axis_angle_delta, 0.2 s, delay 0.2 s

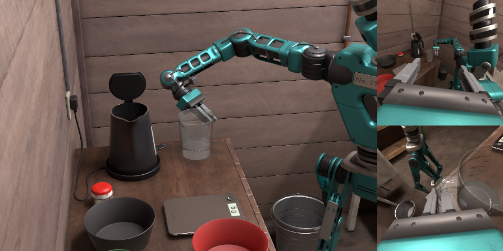R 213 -523 88, -7 82 -57, 100 9 1, 12. L 303 109 525, -16 -95 -29, -99 17 -2, 94. Camera 1648 487 975, -70 -54 -46, -61 80 -1

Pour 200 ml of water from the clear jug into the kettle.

right position: 0.2 0.2 3.4; rotation: -0.11 0.66 -0.74 0.7; gripper: 0.0
left position: 0.0 0.0 0.0
